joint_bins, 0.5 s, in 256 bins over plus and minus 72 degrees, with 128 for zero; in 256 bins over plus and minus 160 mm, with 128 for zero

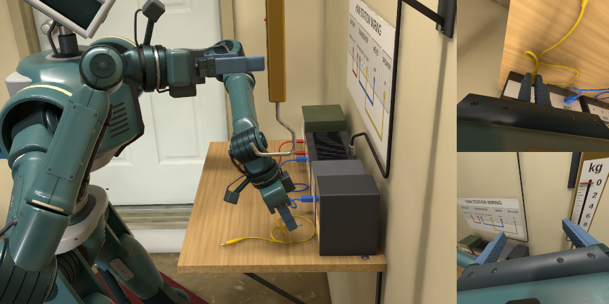R joints 28 69 24 135 -104 63 17, 417 -293 467, 93 37 -7, 38 -91 17, 110. L joints 97 -9 -113 77 -102 71 -78, 490 -97 58, 39 7 -92, -19 98 0, 8. Torso joints 415. Base. Camera 468 -1054 655, -10 91 -40, 99 8 -6

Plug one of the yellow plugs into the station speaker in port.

128 128 128 128 128 128 128 255 127 130 128 125 127 121 111 0 128 128 128 128
